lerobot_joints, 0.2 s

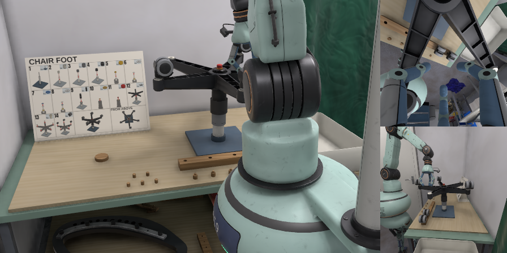R joints 102 13 117 -10 50 86, -135 -398 303, -22 2 -97, -97 2 22, 60, tips 0 -37 147, 33 19 147, -33 19 147. Torso joints 310. Base. Camera 294 576 581, -21 -89 -40, -97 24 -2
{"j1.pos": 101.5, "j2.pos": 13.2, "j3.pos": 116.7, "j4.pos": -10.0, "j5.pos": 50.2, "j6.pos": 86.3, "grip.pos": 42, "thumb_x.pos": 0.0, "thumb_y.pos": -37.5, "thumb_z.pos": 146.5, "index_x.pos": 32.9, "index_y.pos": 18.9, "index_z.pos": 146.7, "middle_x.pos": -33.1, "middle_y.pos": 19.0, "middle_z.pos": 146.9, "t1.pos": 309.7, "forward.pos": 0.0, "left.pos": 0.0, "turn_left.pos": 0.0}

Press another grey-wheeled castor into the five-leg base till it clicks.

{"j1.pos": 107.4, "j2.pos": 16.1, "j3.pos": 120.2, "j4.pos": -7.5, "j5.pos": 43.5, "j6.pos": 79.5, "grip.pos": 42, "thumb_x.pos": 0.0, "thumb_y.pos": -37.1, "thumb_z.pos": 146.1, "index_x.pos": 32.4, "index_y.pos": 18.5, "index_z.pos": 146.6, "middle_x.pos": -33.0, "middle_y.pos": 19.0, "middle_z.pos": 147.0, "t1.pos": 309.6, "forward.pos": 0.0, "left.pos": 0.0, "turn_left.pos": 0.0}
